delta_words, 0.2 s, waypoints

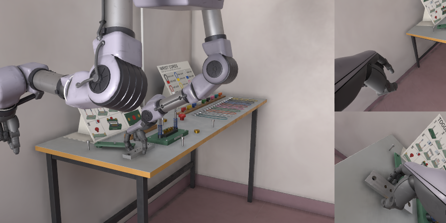R -125 480 1368, 5 100 7, -85 0 52, 52, tips 15 13 125, 24 81 125, 5 80 125, -11 40 66, -27 37 59. L -425 315 922, 10 99 10, 71 0 -70, 15, tips 15 -25 124, 22 -67 126, 5 -44 74, -11 -40 66, -27 -38 59. Base. Camera 496, 0 23 97, 100 0 0

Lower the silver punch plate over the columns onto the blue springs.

R down 1 close 1t500501500i500499500m500499500r500500500l500500500 L right 0t500500500i500500500m500500500r500500500l500500500 B500500500
